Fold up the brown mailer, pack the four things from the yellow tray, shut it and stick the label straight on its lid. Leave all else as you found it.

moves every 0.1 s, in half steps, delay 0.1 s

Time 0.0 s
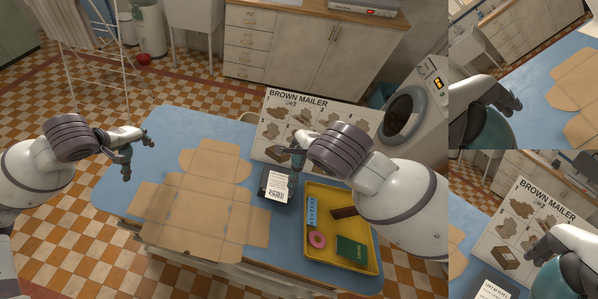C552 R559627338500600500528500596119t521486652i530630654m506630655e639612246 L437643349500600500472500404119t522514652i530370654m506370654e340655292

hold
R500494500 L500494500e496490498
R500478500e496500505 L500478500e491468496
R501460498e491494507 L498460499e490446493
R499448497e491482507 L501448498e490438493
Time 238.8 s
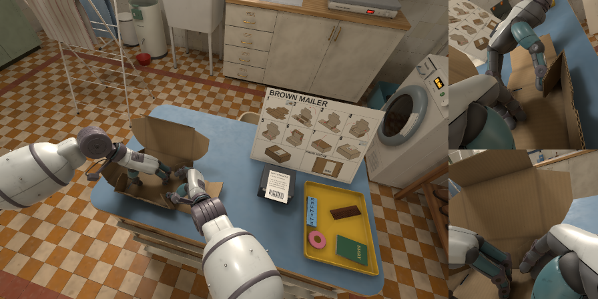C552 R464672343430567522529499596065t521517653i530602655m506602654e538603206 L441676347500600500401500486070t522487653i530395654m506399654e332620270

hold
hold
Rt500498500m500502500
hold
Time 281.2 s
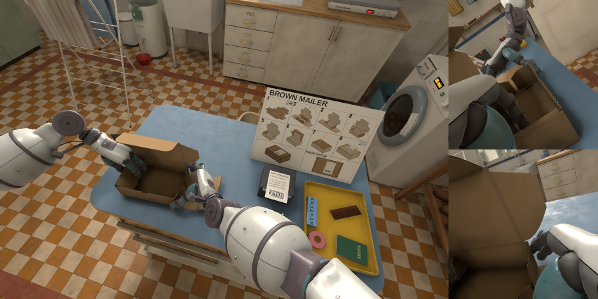C552 R470673343425564518525501597119t521477645i530642645m505642646e554573231 L422670352518598496404519521035t521471653i530415654m506416655e314637282

Rm500499501 L493502501502498510500t501485497i500508498m500502498
Rt500501501 L495502502503500512500t502477494i500514497m500506498
L495502502503500512500t502478494i500515496m500508498
Ri500498501 L497500501502500512500t502482494i499514496m500507498
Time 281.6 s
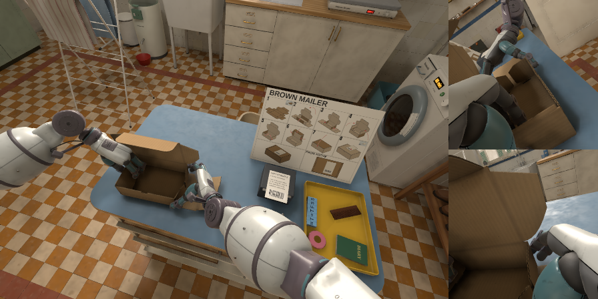C552 R470673343425564518525502597119t521476645i530641645m505642647e554573231 L420671353510599498403511520019t522460651i530421653m506419653e313636283

L496504498500500509500i499515496m500506499
Rt500501500 L497504501501500507500
L497504501502500505500t502484495i500515495m500506498
R500500500i500499501 L500504500t502483495i500515495m500506498
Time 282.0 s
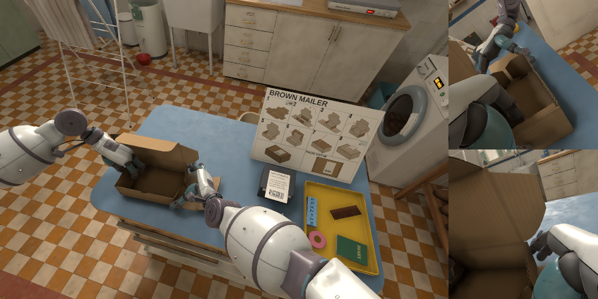C552 R470673343425564518525502597119t521476646i530641646m505641647e554573231 L419672353504600499402505520015t522457651i530423654m506422653e314634285

L500504500
hold
Rt500499500i499500500
Ri500501500m500501500
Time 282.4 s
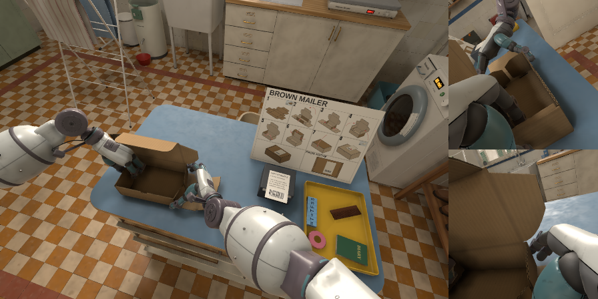C552 R470672343425564518525501597119t521476645i530642646m505641647e554573231 L419672353504600499402504520014t522457651i530423653m505422653e314634285

hold
R504498500t500503501i500499500m500499500 Li499515495m501506498
R512490498t500506502i500496501m500498501
R522480494
R532472492
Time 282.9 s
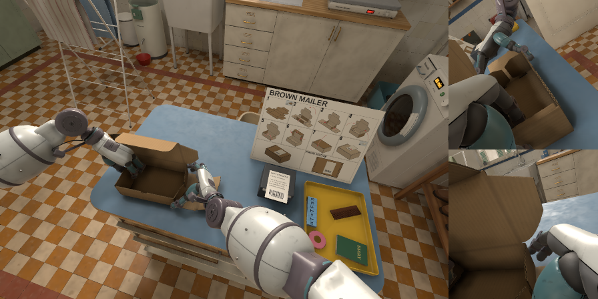C552 R471671342425564518525502597119t521478646i530640646m505641648e555573230 L419672353504600499402504520013t522457651i529424653m506423653e314634285

R540468493500498500500
R548466495500496500500t500501501
R550464491504492500500t500494499i500504499
R534474491t500498500i500501501m500497503
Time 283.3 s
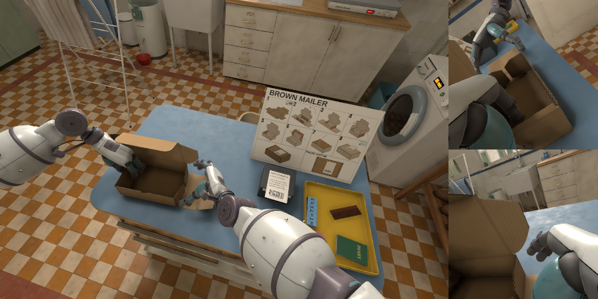C552 R480664341425564517523501597119t521481648i530639647m505640648e560573221 L419672353504600499402504520013t521457651i529424653m506423653e314634285

R516490494504496500500t500503503i500496504m500493505 Li500515495m500507497
Rt500508505i500491506m500491506
R497504501500500500500t500510505i500489506m500489504
Rt501511503i500489504m500489501
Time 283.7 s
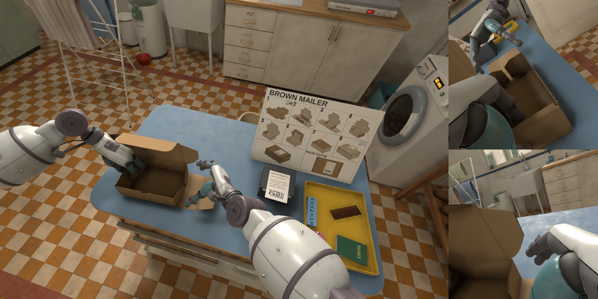C552 R483662340425564517520499598119t521483651i530635651m506632654e563580213 L419672353504600499402504520013t521457651i529424654m506423653e314634285

Rt500511502i500489503m500489500
Ri500490501m500490500
Rt500502500i500491500m500490500 L500500500
Rt500502500i500491500m500490500
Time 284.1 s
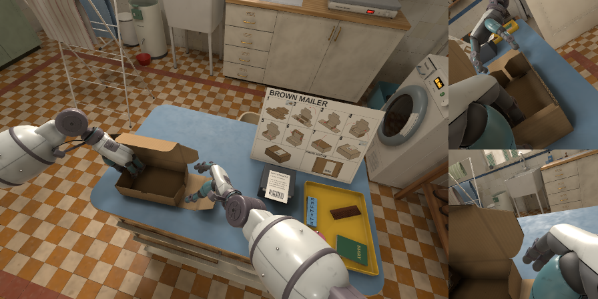C552 R483662340425564517521499598103t521496654i529620655m506618654e563579213 L419672353504600499402504520013t521457651i530424654m506423653e314634285

Rt500505500i500491500m500489500
Rt500509500i500490500m500489500
Rt500510500i500490500m500489500
Rt500510500i500490500m500489500
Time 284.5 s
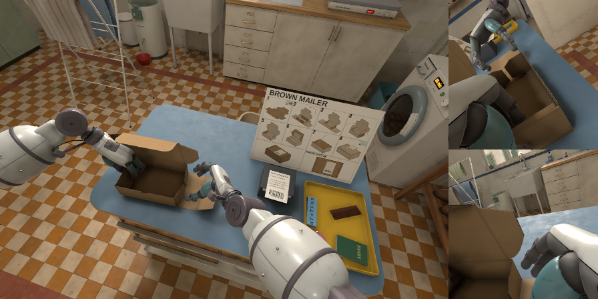C552 R483662340425564517521499598086t521501654i529609655m506606654e563579213 L419672353504600499402504520013t521457651i530424654m506423653e314634285

R497502501t500510500i500490500m500489500 Lt501488497i500511497m500506498
R494508504497502501500t500510500i500489500m500490500 L500502500t500492499i500508498m500505499
R502500501500500500500t500510500i500489500m500495500 Lt500495499i500507498m500504499
R518478488507492499500t500510500i500495500m500497500e515532456 L499504502t500496499i500505498m500503498
